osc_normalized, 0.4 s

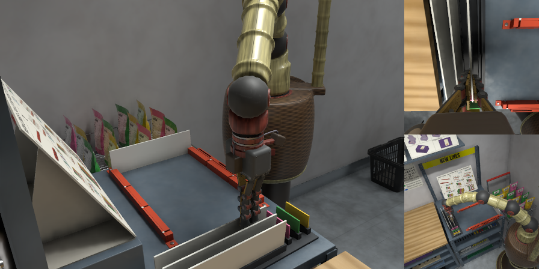R 785 -48 91, -1 0 -100, -74 -68 0, 3. Base. Camera 1493 -22 600, -90 -15 -40, -15 99 -3

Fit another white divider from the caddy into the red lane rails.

[-0.129, -0.065, 0.348, 0.000, 0.000, 0.000, 1.00, 0.000, 0.000, 0.000]
